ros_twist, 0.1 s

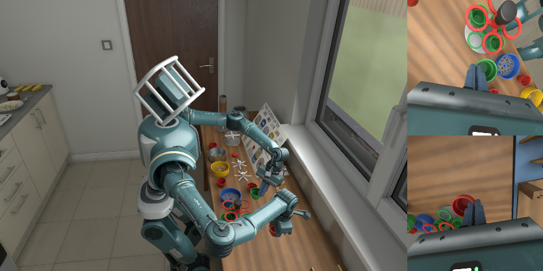R 441 -330 131, 0 12 -99, -1 -99 -12, 3. L 433 -113 141, -35 -13 -93, -63 77 13, 3. Base. Camera 105 -1045 1057, 6 85 -53, 100 -9 -3

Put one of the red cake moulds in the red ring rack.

right_twist: {linear: {x: 0.000, y: 0.000, z: 0.000}, angular: {x: 0.00, y: 0.00, z: 0.00}}
right_gripper: {position: 0.000}
left_twist: {linear: {x: 0.004, y: -0.141, z: -0.075}, angular: {x: 0.01, y: 0.02, z: 1.12}}
left_gripper: {position: 0.000}
cmd_vel: {linear: {x: 0.000, y: 0.000}, angular: {z: 0.00}}
